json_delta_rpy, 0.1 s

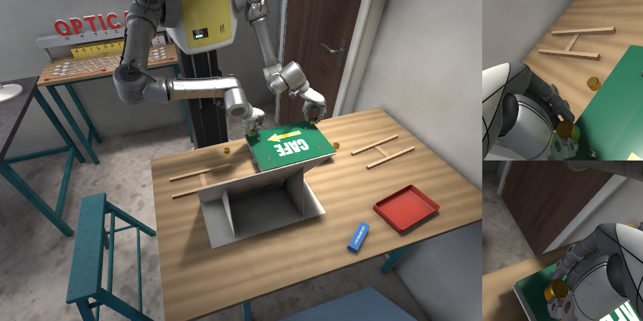R 524 -9 104, 0 0 -100, -35 94 0, 17, tips 16 34 133, 26 68 135, 7 66 134, -11 47 60. L 585 259 103, 0 0 -100, -59 -81 0, 18, tips 16 -33 134, 26 -67 136, 7 -67 135, -11 -47 60. Base. Camera 1284 -437 819, -63 30 -71, 47 88 -4

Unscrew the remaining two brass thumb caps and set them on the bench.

{"right": {"position": {"x": -1.5, "y": -2.1, "z": -0.3}, "rotation": {"roll": 0.1, "pitch": 0.0, "yaw": -4.4}, "grip": 0.03}, "left": {"position": {"x": 0.8, "y": 4.0, "z": 0.2}, "rotation": {"roll": 0.0, "pitch": 0.1, "yaw": -2.4}, "grip": 0.03}}
